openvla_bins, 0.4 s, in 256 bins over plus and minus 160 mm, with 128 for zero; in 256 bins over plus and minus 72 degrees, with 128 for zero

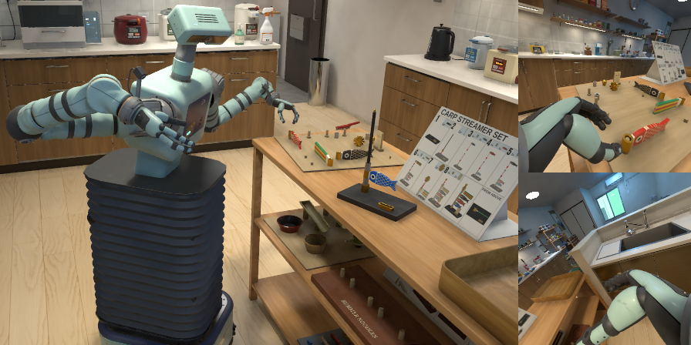R -164 -86 1189, 84 26 48, 28 57 -78, 81, tips 13 -10 103, 18 89 104, 3 90 105. L 124 -217 2219, 9 90 -43, -99 2 -15, 31, tips 13 -17 104, 20 -61 105, 5 -62 105. Base. Camera 732, 3 -92 -39

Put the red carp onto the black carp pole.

128 128 128 128 128 128 255 128 128 128 128 128 128 128 128 128 129 137 125 128 128 128 99 128 128 128 128 128 128 128 128 128 128 128 128
